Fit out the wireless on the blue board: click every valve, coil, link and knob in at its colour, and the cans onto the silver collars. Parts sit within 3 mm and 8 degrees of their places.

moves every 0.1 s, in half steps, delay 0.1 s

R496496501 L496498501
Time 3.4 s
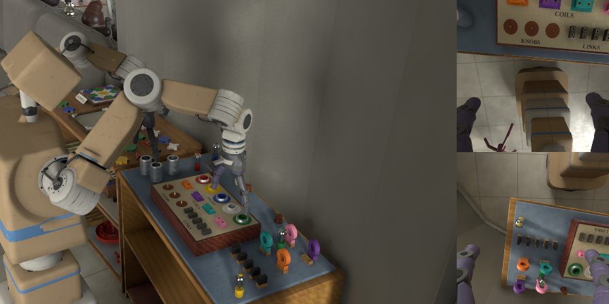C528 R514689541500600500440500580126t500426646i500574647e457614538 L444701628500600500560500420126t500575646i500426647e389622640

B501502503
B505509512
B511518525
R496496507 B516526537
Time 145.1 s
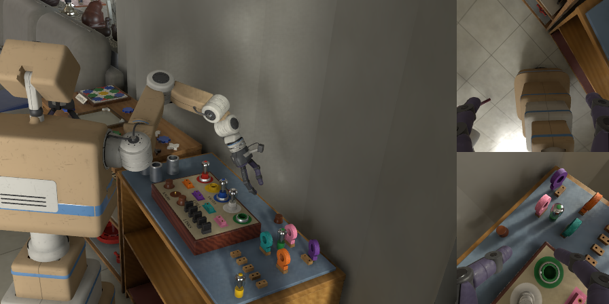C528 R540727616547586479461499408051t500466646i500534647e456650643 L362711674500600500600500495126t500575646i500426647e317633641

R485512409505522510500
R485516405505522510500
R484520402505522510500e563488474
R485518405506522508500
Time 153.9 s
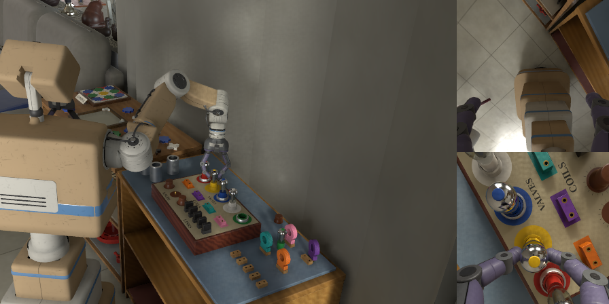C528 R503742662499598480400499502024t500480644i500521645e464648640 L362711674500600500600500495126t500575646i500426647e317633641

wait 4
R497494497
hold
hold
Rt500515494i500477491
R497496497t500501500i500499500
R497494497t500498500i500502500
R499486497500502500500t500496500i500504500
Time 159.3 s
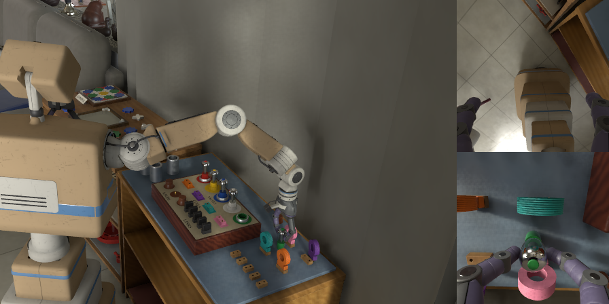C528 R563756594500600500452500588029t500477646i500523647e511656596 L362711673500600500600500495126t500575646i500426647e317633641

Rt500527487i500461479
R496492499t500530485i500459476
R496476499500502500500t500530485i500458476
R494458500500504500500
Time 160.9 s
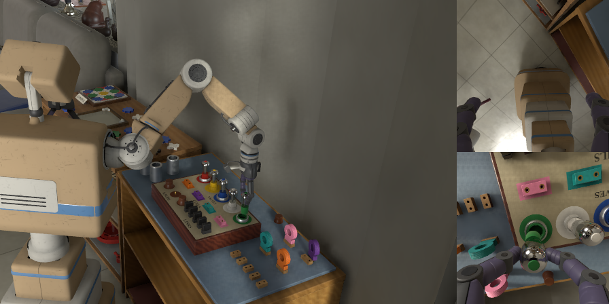C528 R530735613500600500477500597025t500480645i500521646e484629615 L362711674500600500600500495126t500575646i500426647e317633641

R496498499
hold
hold
R499504497
R499514497
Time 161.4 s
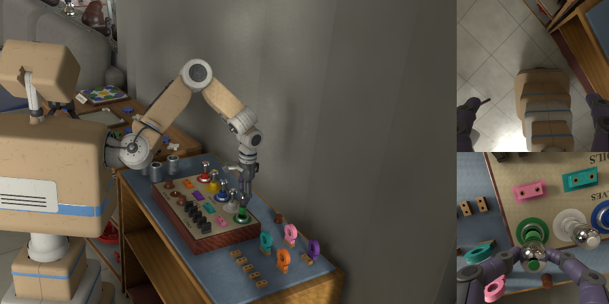C528 R529735613499600500477500597025t500480645i500521646e484630615 L362711673500600500600500495126t500575646i500426647e317633641

R499520497501500498500
R499522497
R497524497
R499524497
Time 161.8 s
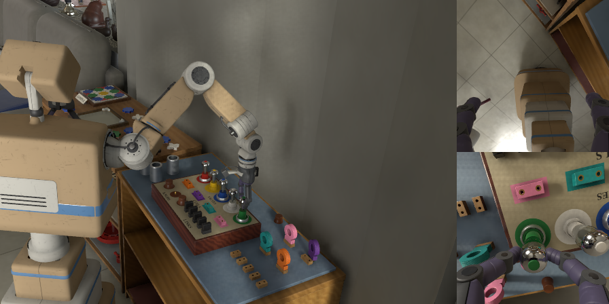C528 R530741613500600500477500597025t500480645i500521646e486633617 L362711673500600500600500495126t500575646i500426647e317633641

R499522497
R497528497
R496526499
R496526499
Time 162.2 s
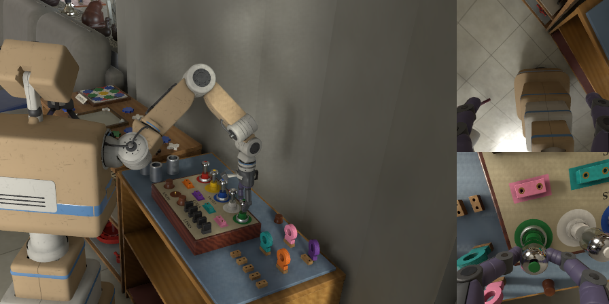C528 R530742613501600500477500597024t500481644i500522645e487634617 L361711673500600500600500495126t500575646i500426647e317633641

hold
hold
R496510499
R496496499
R497494497
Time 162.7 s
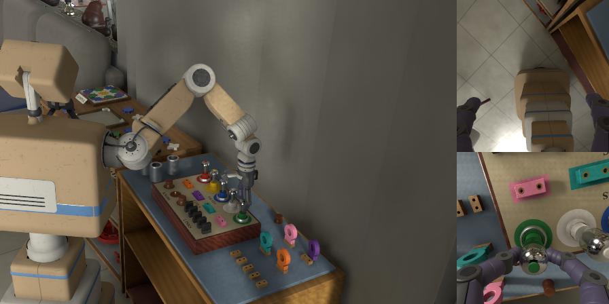C528 R530742613501600500477500597024t500480644i500521645e487634617 L361711673500600500600500495126t500575646i500426647e317633641

R497494497
hold
hold
hold
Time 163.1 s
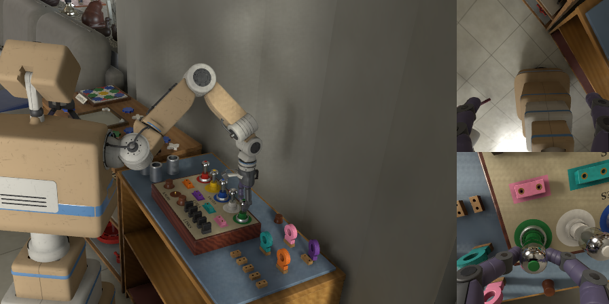C528 R530742613500600500477500597025t500480645i500521645e486633617 L362711673500600500600500495126t500575646i500426647e317633641

R496496499t500523490i500467484
Rt500508498i500488497
R496494499t500499500i500501500
R497488497t500497500i500503500
R499466496501500498500t500496500i500504500
R506444494501500496500t500482500i500517500
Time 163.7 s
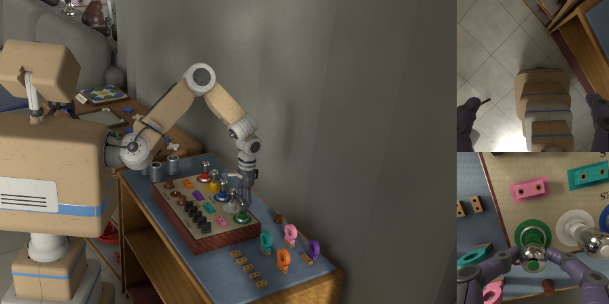C528 R530740613500600500477500597031t500477645i500524646e485631616 L362711674500600500600500495126t500575646i500426647e317633641

R529442482502498494500t500480501i500524500
R557450468502498492500i500517500
R575476457502498492500i500507500
R581502453502500492500
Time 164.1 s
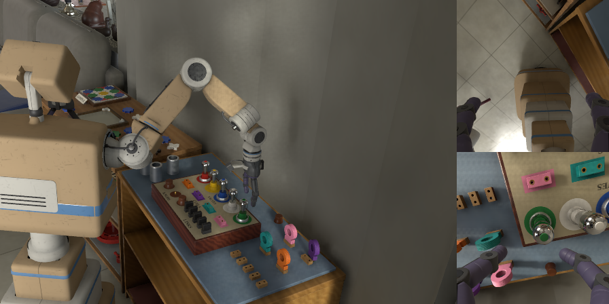C528 R536730609504600502476499597069t500458646i500543646e485628612 L361711673500600500600500495126t500575646i500426647e317633641

R581518453501500492500
R580524455501498490500
R580528455502498488500
R580528455504500489500
